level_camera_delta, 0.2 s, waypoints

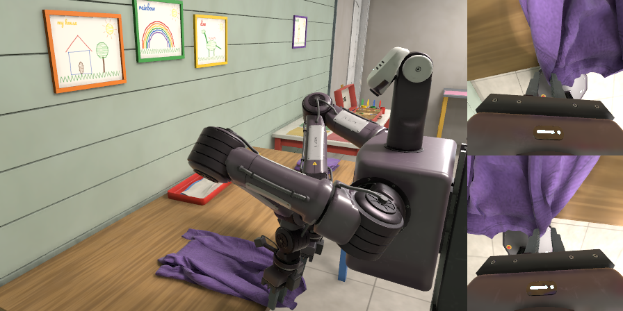R 205 682 992, -15 98 9, 28 -4 96, 22. L 115 681 841, -15 99 9, 71 5 70, 22. Base. Camera 1486, 0 31 95, 100 0 0

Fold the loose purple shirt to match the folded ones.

R498482502499503499508 L498482501501497499508 B500500500
